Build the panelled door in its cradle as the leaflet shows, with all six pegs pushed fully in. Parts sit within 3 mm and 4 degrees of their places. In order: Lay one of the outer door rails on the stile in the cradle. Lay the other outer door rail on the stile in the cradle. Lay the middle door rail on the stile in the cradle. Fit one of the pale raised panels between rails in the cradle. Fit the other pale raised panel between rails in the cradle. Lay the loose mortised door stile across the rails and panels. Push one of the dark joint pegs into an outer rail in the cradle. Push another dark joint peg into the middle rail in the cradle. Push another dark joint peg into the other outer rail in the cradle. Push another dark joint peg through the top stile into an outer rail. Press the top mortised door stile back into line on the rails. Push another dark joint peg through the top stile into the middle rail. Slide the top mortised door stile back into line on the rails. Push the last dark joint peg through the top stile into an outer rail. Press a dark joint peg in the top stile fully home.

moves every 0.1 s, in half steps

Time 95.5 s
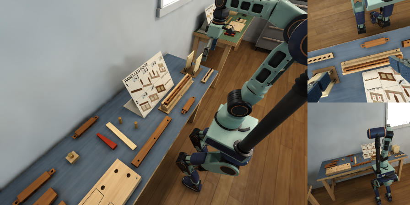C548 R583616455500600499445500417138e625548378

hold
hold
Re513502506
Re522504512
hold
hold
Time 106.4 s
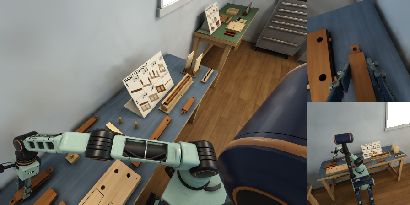C548 R354693289468584456419499558039e460613307

R522436512502490504500e515446498
R541442526502480507500e524434506
R560456544503472511500e531426520
R576464553505464515500
R589470557505462518500
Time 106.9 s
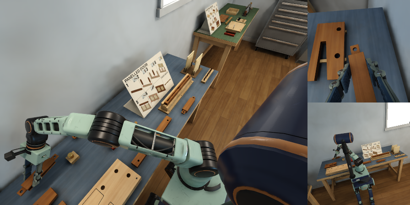C548 R369680299469581451408488538039e468594310

R589474557506462517500
R589478557506462517500
R590480555508464518500
R590482555507468520500
R592482557508468521500e551452527
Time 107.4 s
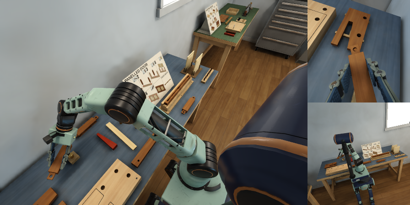C548 R393674315470579446406468506039e483576321

R595486556509470519500
R593488555509472519500
R593490555511474521500
R593490555511476521500
R593492555512476519500
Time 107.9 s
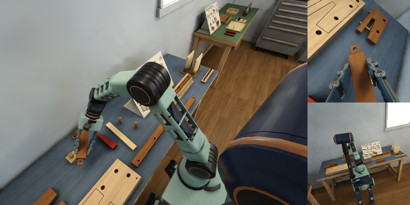C548 R419671330466577446416449481039e498564327

R592494557514478521500
R592496557514482521500
R595496556514482521500
R595496556517484520500
R593496558518486522500
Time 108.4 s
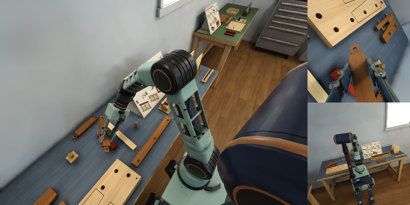C548 R444669346457576451433437460039e514557330

R589496557519488520500
R591498558521490519500
R591498561521490519500
R586498560522492517500
R589498562525494517500
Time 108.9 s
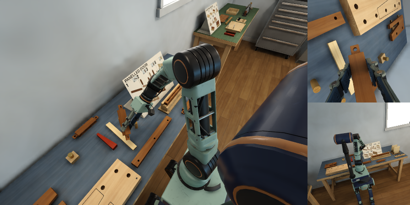C548 R469669362446575462450435443039e527553331

R588496561526496519500
R585496564528498517500
R584496568529500516500
R581496568530502514500
R583494573535504513500
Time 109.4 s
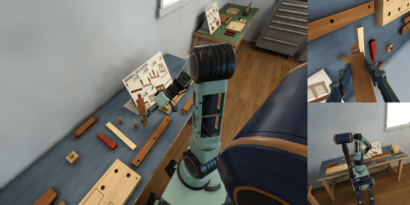C548 R490667379435573481459444428039e537552333

R580492573534506510500e517500508
R577490576534508510500e515502511
R572490576536510508500
R574488579539512508500
R572486582540514507500
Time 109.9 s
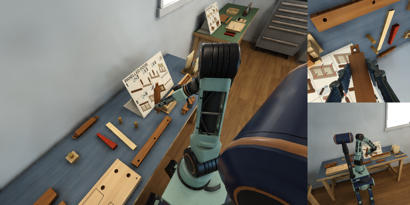C548 R511665400428568510457467416039e542552336

R571484586540514504500
R563484582538516500500
R559486578537518498500
R545500560530514500500
R532514545521510500500
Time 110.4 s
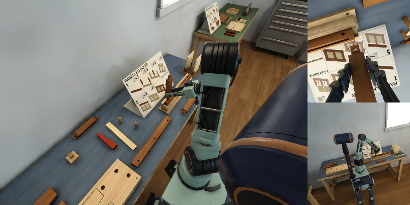C548 R528661421430558542446496416039e546555343

R514520523511506499500
R505518507
R500510500
R499504499
hold
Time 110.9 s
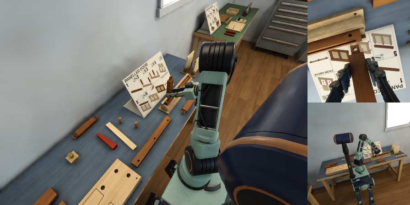C548 R530665424431556547444500417039e546557347

hold
R499506501501500501500
R497512506
R498518509500500503500
R499518507
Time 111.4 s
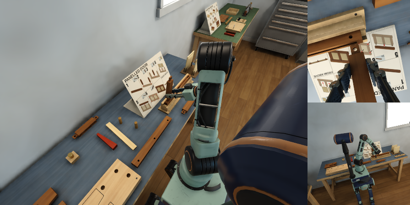C548 R529668425431555547444500417039e546559350

R500518506501500501500
R500516503
R500518500
R499522499
R499524499
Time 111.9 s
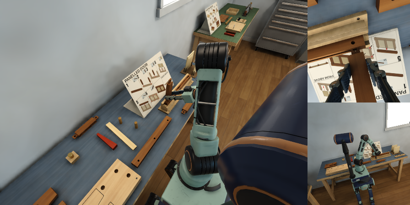C548 R529673426430554548444501417039e546562356

R499524499
R499520499
R499516499
R499508499
hold
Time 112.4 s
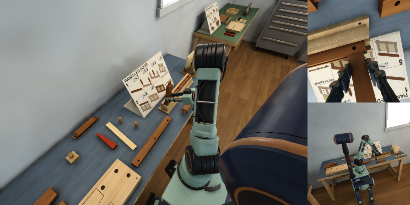C548 R530677426430553548444501417039e547564360

R499506499
hold
R499506499499500499514
hold
hold
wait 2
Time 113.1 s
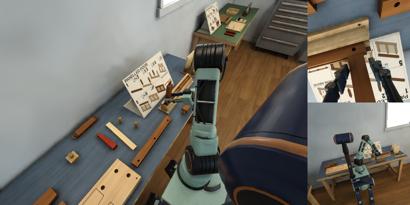C548 R529678426430554548444500417054e546565360

hold
R510494495500500500503
R519484488500500500505
R530472479501498499500
R538462470501496496500
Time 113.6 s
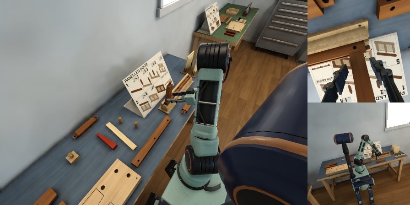C548 R534673423431554547444501417059e548562357

R538458464502488489500
R532456465503480481503
R522460466506474473500
R515466468507470466500
R510474474507470463500
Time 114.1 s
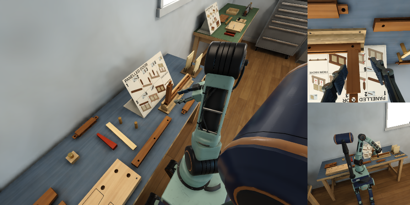C548 R541663413436568536465516408062e548553340

R511482483505472462500
R511488488504474460500
R511492491504474460503
R513498498504474460500
R516504504504476460500
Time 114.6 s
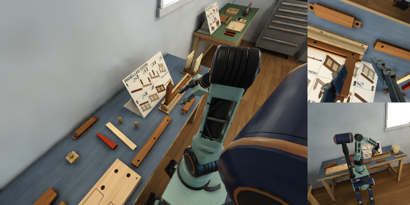C548 R545661410458587526497527404065e547549326

R516508509504474460500
R519510515504474460500
R522516520504472460500
R525520526504470463500
R528524531503470464500
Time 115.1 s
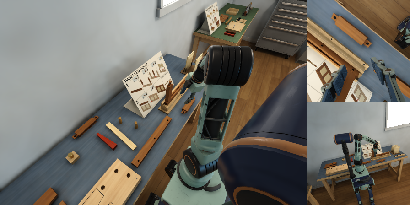C548 R551665416486597522532526409065e544550327

R530528535503470464500
R533532541504468466500
R538534545504468469500
R542538549503466470500
R544544556503464470500e472530564
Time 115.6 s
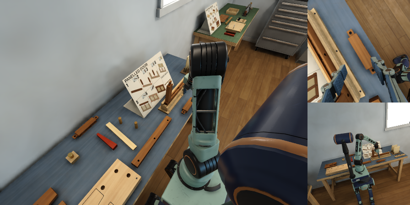C548 R561674428509597524565513425065e537554340

R547548559503464473500
R545550557502466474500
R538552545501472482500e517530556
R523552531502482489500e530524544
R513542515503492494500
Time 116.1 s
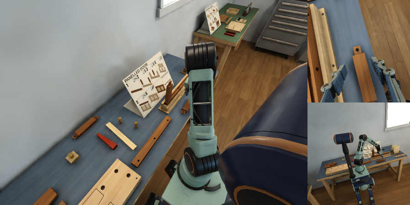C548 R570688440519594528583500444065e538563357

R503528506
R500512500501500501500
hold
R499500499
hold
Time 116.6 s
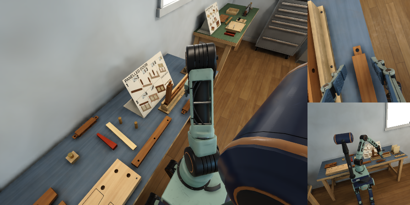C548 R570691440519594529583500445065e539565359

R500502500500500500493
R504508498
R504516498e515504508
R504524498500502500500e519508512
R504530498501502501500e513510515
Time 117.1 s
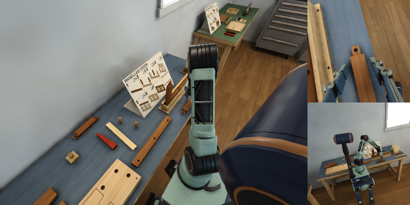C548 R571694440519594528583500444058e541566361

R501530499e506512517
R501526499e502512515
R501522499e501512514
R500516500
hold
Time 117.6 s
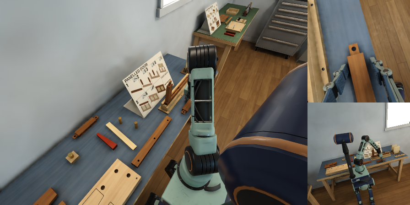C548 R572701440519594529583501444058e542569365

hold
R500500500500500500460
R500500500500500500460
R500500500500500500460
R500500500500500500460
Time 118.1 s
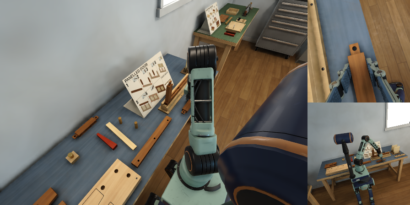C548 R571701440519594529583501444039e542569365

R500500500500500500490
R500500500500500500490
R500500500500500500490
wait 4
R500488500
R500474500
R499454501499500501500
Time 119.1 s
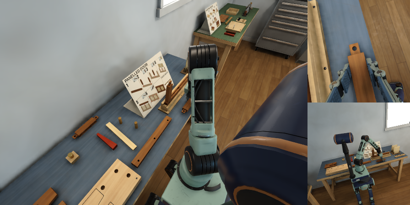C548 R571697440519594529583501444039e542567363

R500438506499502501500
R501432514499508507500
R497434527499516516500
R496446534497522524500
R496456537497528530500
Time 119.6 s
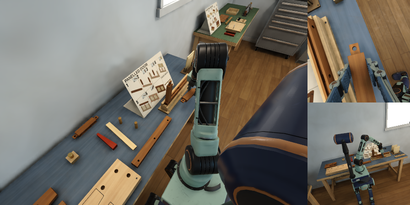C548 R570680446509596525573511433039e546563357

R496468531496530534500
R497476524495530536500
R498482517495530536500
R496486513495530536500
R498488511495530536500
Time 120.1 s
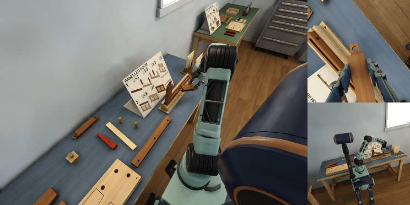C548 R569675452483596521544527414039e556567362

R498490511493528537500e532520518
R498492511493528537500
R499492516492528536500
R501490520492528536500
R501490523492528539500
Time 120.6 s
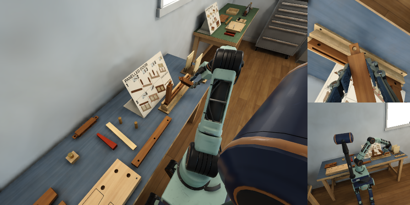C548 R569672456456587522510529405039e566573367

R503490527495526538500
R504490534495526538500
R503488541495528538500
R506486546496528540500
R508480553498528538500
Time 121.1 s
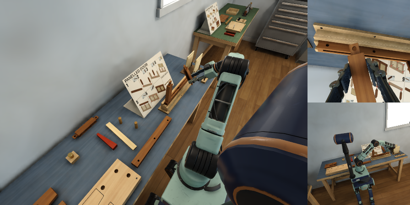C548 R570669466434568531476520405039e578584372

R510480560499526540500
R507478569499526540500
R511478575500526538500
R512478579502526537500
R512486576503524535500
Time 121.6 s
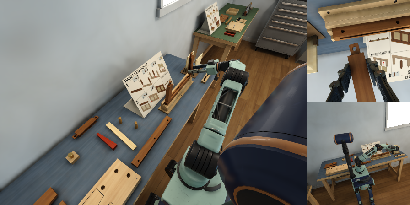C548 R572663486423543547450506413039e588601378

R510504558503518524500
R506520538503512514500
R501524517502506507500
R500522506
R500512500
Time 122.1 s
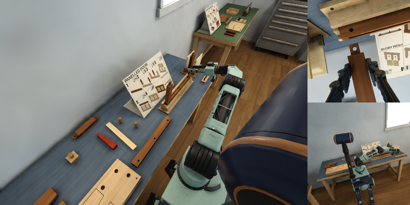C548 R573667493423535553444501417039e591612381

hold
hold
hold
R499506499
R497512497
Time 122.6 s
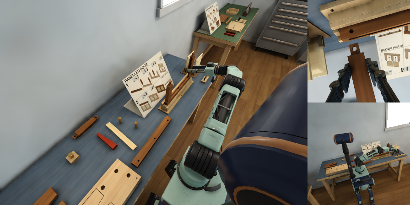C548 R573669493423535553444501417039e591612381

R498516496500498500500
R498518496
R500518497
R499516499
R500518500
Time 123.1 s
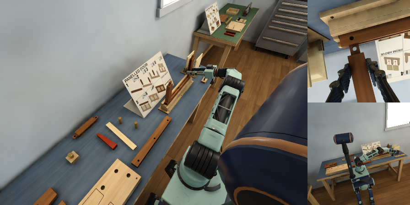C548 R573673492422535552444501417039e592615382

R500522500
R500520500
R500520500
R500520500
R500516500
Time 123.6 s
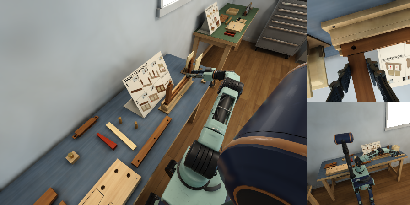C548 R573679492422535552444501417039e592618383

hold
hold
R500506500500500500515
hold
hold
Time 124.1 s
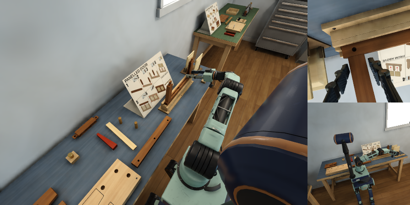C548 R573680492422534552444501417054e592619383

hold
hold
hold
R510496492
R521490486499500499504
R531482472497500500500
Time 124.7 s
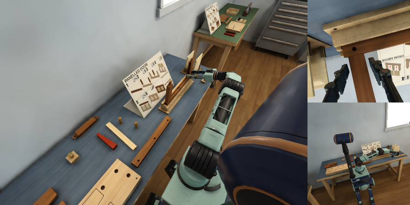C548 R574679491422535552444501417054e593618382

R531480458494498500500
R516484438487496496500
R492488423477492493500
R469490409469492493500
R453496403463492490500e450408481
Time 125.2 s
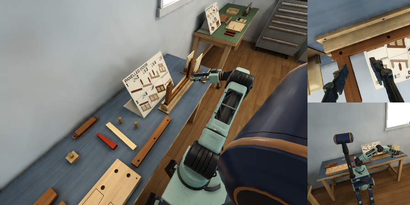C548 R577675473422545544447490416058e592600375

R444496398460492488500
R442494404463494488503
R442494404462496485500
R439492407462498485500
R433490407464500483500
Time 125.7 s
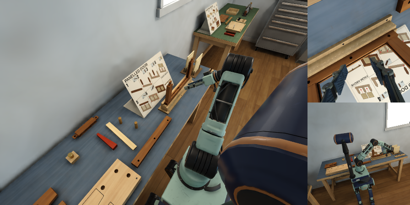C548 R563673449428564525446470421061e575577367

R433490410464502483500
R432488414465504482500
R428486416467506480500
R424486420469508480500
R421486426471510482500
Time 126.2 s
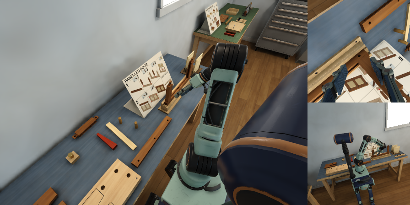C548 R545669425441580506436457436061e557561353

R417486427471512482500
R416488432474514481503
R411488435476516481500
R408488438478518483500
R408490443479518484500
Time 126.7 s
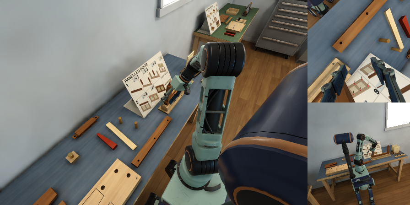C548 R522666406456589493421457457064e545553337

R406492449479518484500
R403494452481520485500
R402496456484520485500
R399498459485522487500
R398500464487522488500
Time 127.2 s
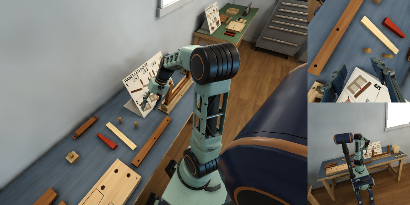C548 R495664392468594484408466479064e537551332

R395502467487522491500
R397506471488522492500
R393508472488522492500
R394510477491522492500
R394512479493522493500
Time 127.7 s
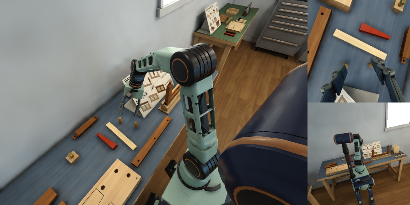C548 R463666383475595479403476504064e525555335

R396514481491522495500
R392516482491522495500
R392518485493522496500
R393520487494522497500
R396522489494522497500
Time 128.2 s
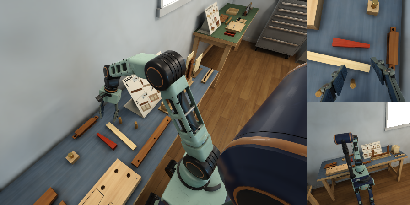C548 R437670378477595477404483523064e508564341

R396522492493520499500
R395524494494520500500
R395528494496520499500
R394530495496520499500
R397532498496520502500
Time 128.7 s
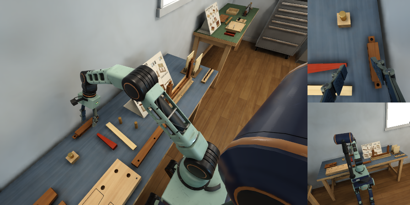C548 R405678375477594476410489543064e489580344

R406534499496518502500
R428540499499514501500
R452546502499510501500
R476536503
R492528503
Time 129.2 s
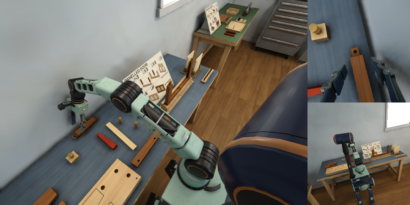C548 R388689374474594477416490553064e477596346

R500514500
R501504501
hold
hold
R503510500500502500494
